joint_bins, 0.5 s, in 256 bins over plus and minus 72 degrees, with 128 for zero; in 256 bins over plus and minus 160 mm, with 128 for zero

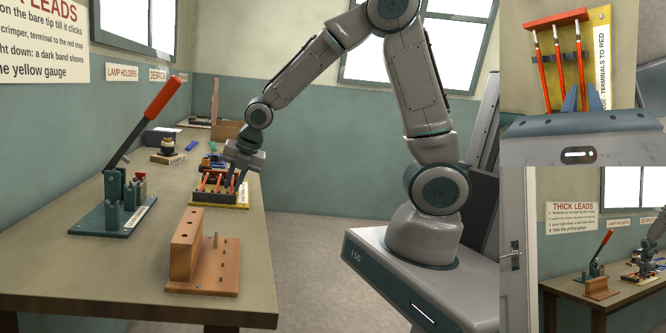R joints 37 19 -1 121 -16 24 85, 425 -314 31, 17 -27 -95, -92 30 -25, 18. Torso joints 386. Base. Camera 668 482 312, -33 -91 -26, -94 32 10

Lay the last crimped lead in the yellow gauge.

129 110 130 127 135 147 121 116 128 128 128 128
